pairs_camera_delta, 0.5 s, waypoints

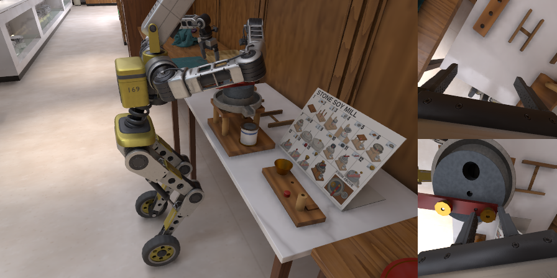R 180 -271 1191, -1 84 54, 77 -34 54, 40. L 12 -449 1526, 19 73 66, 62 43 -66, 110. Base. Camera 697, 1 -84 -54

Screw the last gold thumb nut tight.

R: position x=+0 y=+1 z=+0 rotation rx=+0.5 ry=-52.8 rz=-33.9 | L: position x=+0 y=+0 z=+0 | base forward=+0 left=+0 turn_left=+0.0
